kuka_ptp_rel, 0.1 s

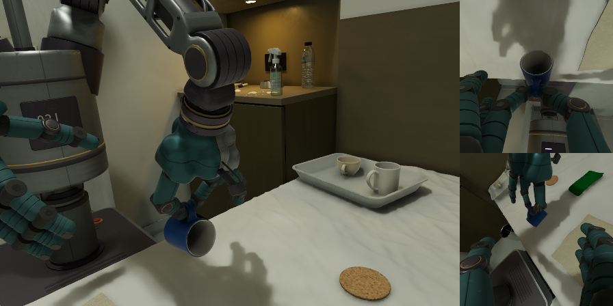R joints 22 49 0 116 66 32 -38, 603 -87 759, 18 73 -66, 72 -56 -41, 202, tips 0 -119 232, 37 116 235, 0 116 235, -37 116 235. L joints -21 86 -42 60 24 74 85, 663 111 651, -49 5 -87, -1 -100 -6, 0, tips 0 12 231, 37 -126 232, 0 -4 233, -37 -125 232. Torso joints 47. Camera 1203 -207 952, -73 62 -29, 66 75 -7

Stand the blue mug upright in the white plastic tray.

L: PTP_REL {A1 0.99, A2 0.92, A3 -0.01, A4 -2.76, A5 -0.17, A6 2.98, A7 0.89}
L: SET_middle({middle_x 0.0, middle_y -2.1, middle_z 0.0})
